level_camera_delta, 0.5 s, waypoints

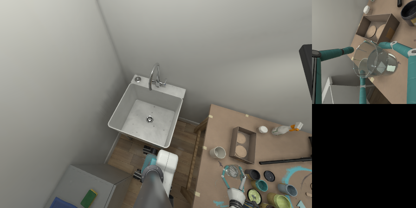R 523 900 -47, 50 47 73, -26 89 -39, 75, tips 0 -35 198, 45 21 199, -43 21 199. Base. Head 109 64. Camera 1876, 0 90 44, 100 0 0

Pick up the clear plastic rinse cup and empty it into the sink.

R500460500500500500485t500499500i485495498m516495498
